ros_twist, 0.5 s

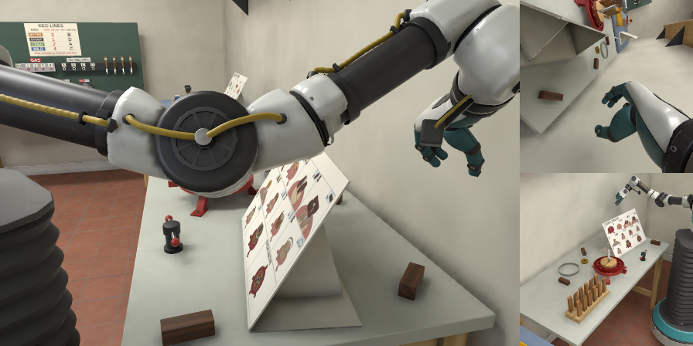R 572 -589 281, 56 -20 -80, 38 92 4, 46, tips 15 16 125, 24 77 126, 6 77 125, -10 40 66, -22 39 59. Base. Camera -31 -729 454, 70 63 -33, 67 -75 0

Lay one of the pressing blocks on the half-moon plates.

twist: {linear: {x: 0.000, y: -0.001, z: -0.099}, angular: {x: 0.00, y: 0.01, z: 0.00}}
gripper: {position: 0.046}
thumb: {thumb_x: 0.000, thumb_y: 0.000, thumb_z: 0.000}
index: {index_x: 0.000, index_y: 0.000, index_z: 0.000}
middle: {middle_x: 0.000, middle_y: 0.000, middle_z: 0.000}
ring: {ring_x: 0.000, ring_y: 0.000, ring_z: 0.000}
little: {little_x: 0.000, little_y: 0.000, little_z: 0.000}
cmd_vel: {linear: {x: 0.000, y: 0.000}, angular: {z: 0.000}}
